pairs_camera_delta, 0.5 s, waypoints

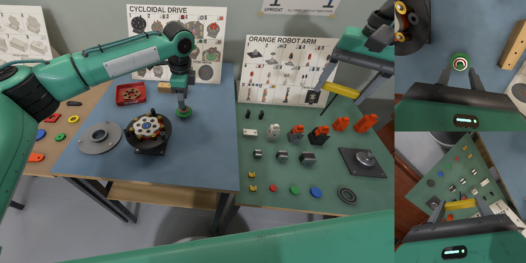R 323 -90 398, -1 63 77, -83 -44 35, 71. L -52 -113 627, 0 63 77, 10 -77 63, 44. Base. Camera 486, 0 -64 -77

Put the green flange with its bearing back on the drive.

R: position x=+0 y=+0 z=+0 grip=-10 | L: position x=+0 y=+16 z=+20 rotation rx=-0.1 ry=+0.1 rz=+0.0 | base forward=+0 left=+0 turn_left=+0.0
